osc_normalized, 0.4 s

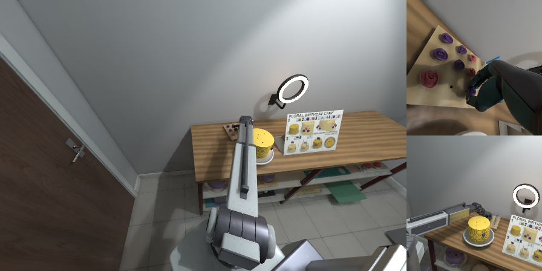R 579 -542 889, -15 -20 -97, 81 -59 0, 20, tips 15 29 122, 24 62 122, 6 65 123, -8 30 72, -17 30 64. Base. Camera 25 131 1655, 62 -33 -71, -47 -88 0

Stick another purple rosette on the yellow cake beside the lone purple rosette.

[0.002, 0.001, 0.120, 0.019, -0.012, -0.021, 0.88, 0.000, 0.000, 0.000, 0.000, 0.000, 0.000, 0.000, 0.000, 0.000, 0.002, -0.008, -0.025, 0.002, -0.002, -0.017, 0.000, 0.000, 0.000]
